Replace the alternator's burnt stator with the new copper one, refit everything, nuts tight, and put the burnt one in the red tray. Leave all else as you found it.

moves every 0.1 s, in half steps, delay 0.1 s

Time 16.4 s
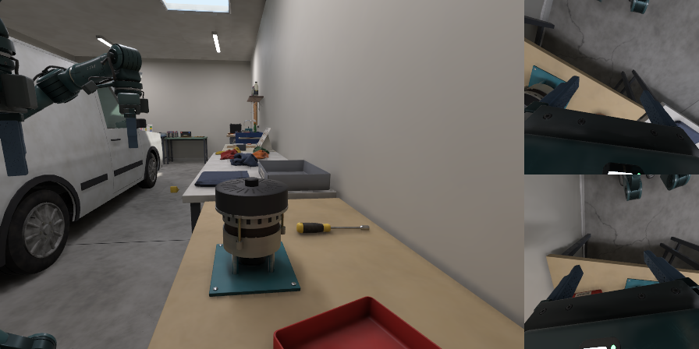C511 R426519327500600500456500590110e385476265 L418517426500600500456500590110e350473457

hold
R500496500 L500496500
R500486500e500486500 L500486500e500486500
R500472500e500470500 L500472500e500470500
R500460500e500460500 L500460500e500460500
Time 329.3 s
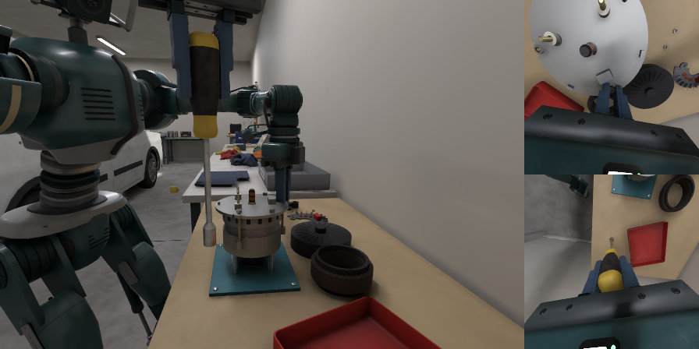C511 R489495323500600500589500545029e424459291 L515544392500600500562500579009e495485465

hold
hold
L500496500500500500510
L500496500500500500505
hold
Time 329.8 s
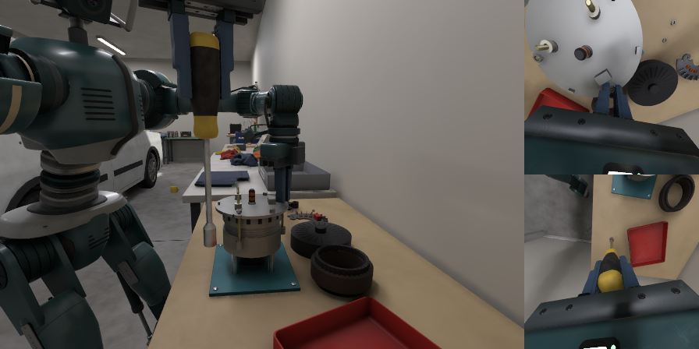C511 R490495323500600500589500545029e424459291 L516544392500600500563500578013e495485465

hold
hold
hold
L498472499
L499442502500498500506
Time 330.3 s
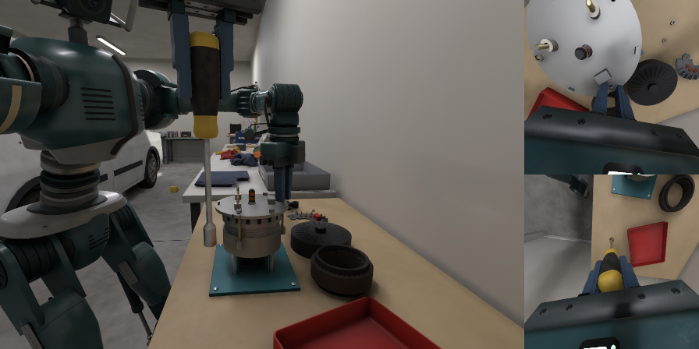C511 R490495323500600500589500545029e424459291 L516540392500600500563500578014e495484465

L505422516500488500500e500454510
L512428534500472500500
L523464555500440500500
L530508573500410500500
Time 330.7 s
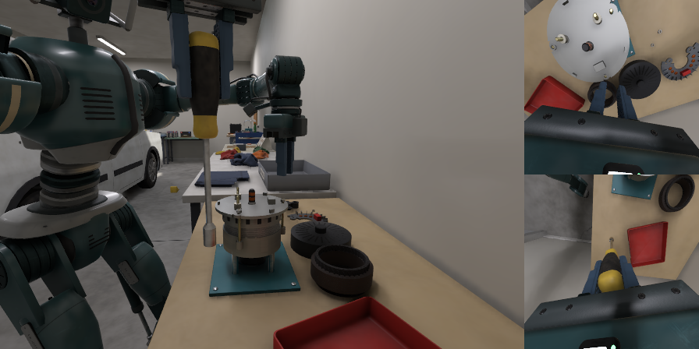C511 R489495323500600500589500545029e423459291 L518528398501600500543500590020e495476470

L533536585500396500500
L535546589500392500500
L537548591500392500500
L538550592500392500500
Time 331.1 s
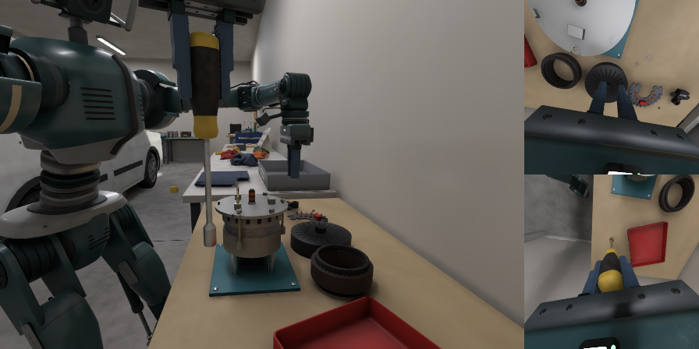C511 R489495323500600500589500545029e423459291 L527539420500600500457500590020e493481485

L537548591500394500500
L536548592500394500500
L536548592500392500500e481512551
L537550591500392500500
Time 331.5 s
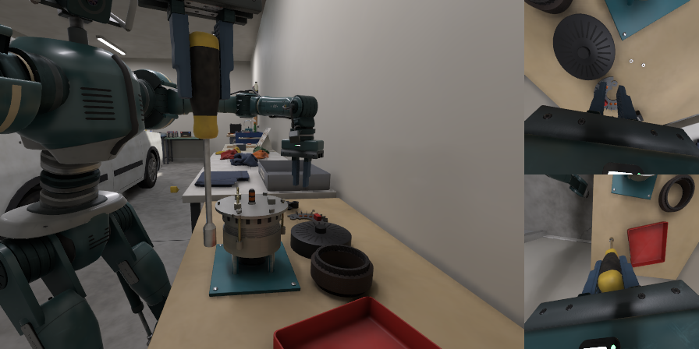C511 R489495323500600500589500545029e424459291 L535549440500600500405500532020e489485497

L537548591501392498500
L537546591501394498500
L537548591501394498500
L535548589500396500500
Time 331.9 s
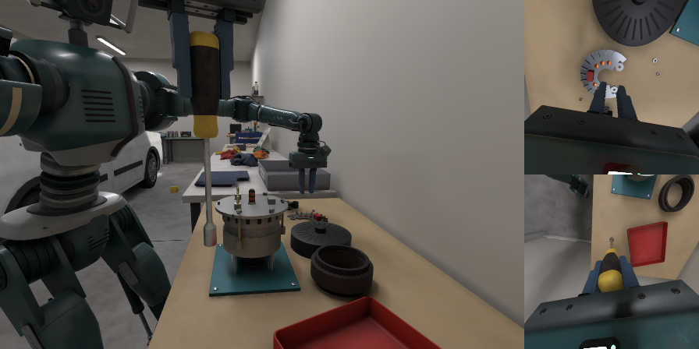C511 R489495323500600500589500545029e424460291 L543560459500600500411500454020e485489504

L535548589500396500500
L535548589501394498500
L536546588501398498500
L534542581501404498500
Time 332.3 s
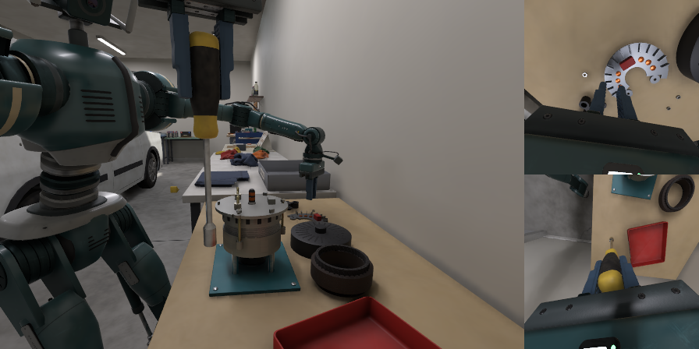C511 R489495323500600500589500545029e424460291 L551570479499600500469500405020e484494506

L525532559501426498500
L517522543501450498500
L510510520501474498500
hold
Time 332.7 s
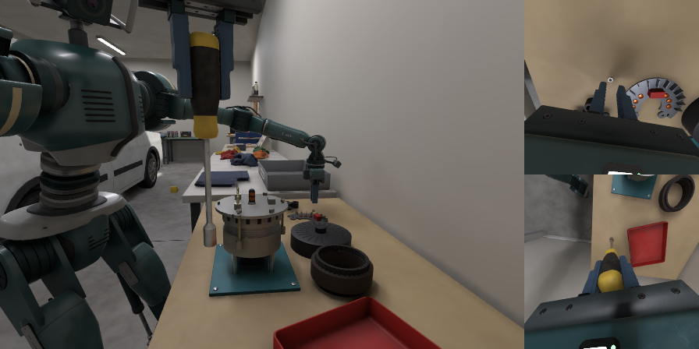C511 R489495323500600500589500545029e424460291 L554574486500600500501500400020e484497505

L500500500
hold
L500502500500498500500
L500510500498480499500
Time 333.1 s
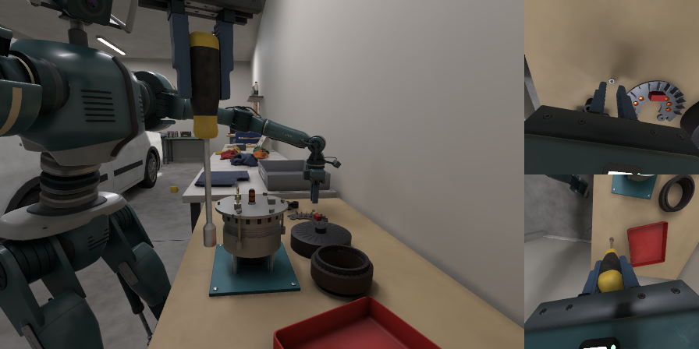C511 R489495323500600500589500545029e424460291 L554575486500600501503501400020e484497505

L500520500498460499500
L499526502500450500500
L500526500500450500500
L500528500500468500500
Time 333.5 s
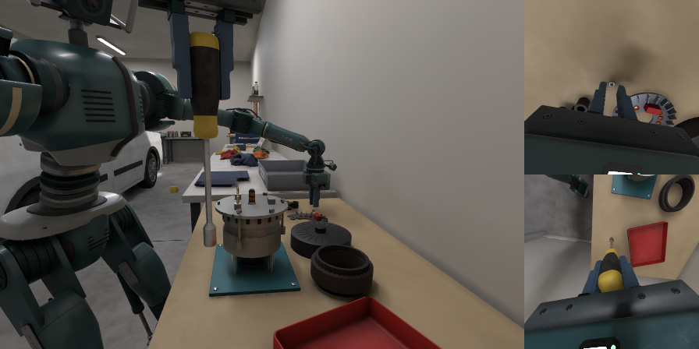C511 R489495323500600500589500545029e424460291 L554580486500600500537500407020e484500503

L500526500500488500480
L500516500
hold
hold
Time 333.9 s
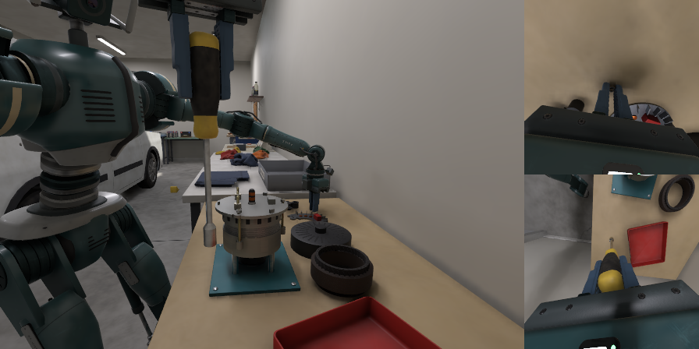C511 R489495323500600500589500545029e424460291 L554583486500600500539500408009e485502502

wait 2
L495472494
L488446483500498500500
L465436456500488500500
L441444428500480500500
